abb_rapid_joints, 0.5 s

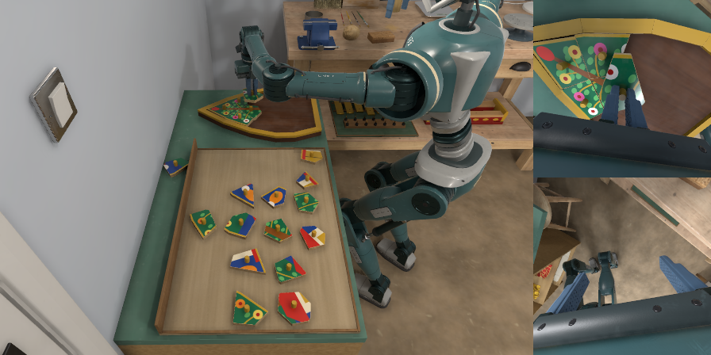R joints -12 122 31 114 -55 91 -144, 356 -323 290, 0 0 -100, 0 -100 0, 110. L joints 85 35 -85 69 -95 91 4, 577 239 92, 0 0 -100, -49 -87 -1, 11. Torso joints 304. Base. Camera -256 1040 801, 49 -51 -71, -73 -69 0
T_ROB_R: MoveAbsJ [-12.4,122.0,30.8,113.8,-55.4,90.5,-143.8], vmax, fine, tool0;
T_ROB_R: g_MoveTo 110.0;
T_ROB_L: MoveAbsJ [85.0,34.6,-84.6,68.7,-95.1,90.8,4.4], vmax, fine, tool0;
T_ROB_L: g_MoveTo 11.2;
Set_torso [303.9];
Set_base [0.0,0.0,0.0];

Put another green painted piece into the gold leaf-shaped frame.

T_ROB_R: MoveAbsJ [-12.4,121.9,30.7,113.8,-55.3,90.5,-143.8], vmax, fine, tool0;
T_ROB_L: MoveAbsJ [82.7,28.8,-85.2,63.6,-96.5,87.6,5.7], vmax, fine, tool0;
T_ROB_L: g_MoveTo 0.2;
Set_base [-0.1,0.0,0.0];
